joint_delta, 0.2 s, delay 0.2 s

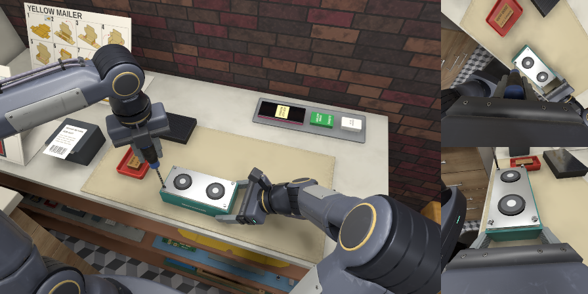R joints 3 33 2 113 48 48 49, 412 -36 826, -3 82 -58, 100 4 0, 90. L joints 0 10 35 94 -22 89 -102, 369 124 1021, 0 0 -100, 65 -76 0, 29. Torso joints 385. Base. Camera 69 -184 1542, 56 25 -79, 37 -93 -4

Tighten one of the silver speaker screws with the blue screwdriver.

R496499498499497499506490 L530507532502491499164471 B500500500
